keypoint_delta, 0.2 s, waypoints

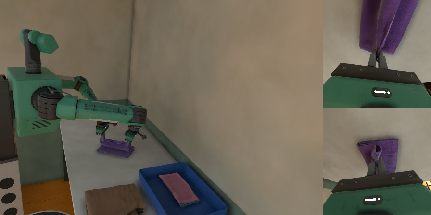R -158 809 1489, -25 93 27, -25 21 -95, 7. L -343 808 1533, 3 98 21, -20 21 -96, 8. Base. Camera 889, 3 32 95, 99 -11 0

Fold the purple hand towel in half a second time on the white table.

R491485516518509487521506496 L502489515501500499499503491 B500500500
